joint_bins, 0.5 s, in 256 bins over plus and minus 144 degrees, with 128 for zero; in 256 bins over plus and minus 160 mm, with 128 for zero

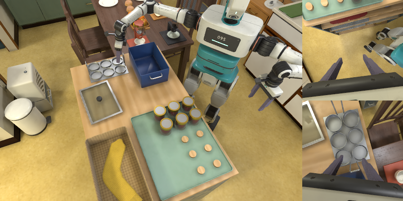R joints 103 89 -102 90 -98 86 60, 396 -604 91, 8 -14 -99, -86 -51 0, 77. L joints 108 79 -88 128 -75 103 11, 322 330 179, 0 0 -100, -64 -77 0, 84. Torso joints 385. Base. Camera 1158 180 1068, -48 -32 -82, -55 83 0

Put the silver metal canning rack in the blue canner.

123 108 124 97 132 128 161 153 128 128 128 128 128 128 128 167 128 128 128 128
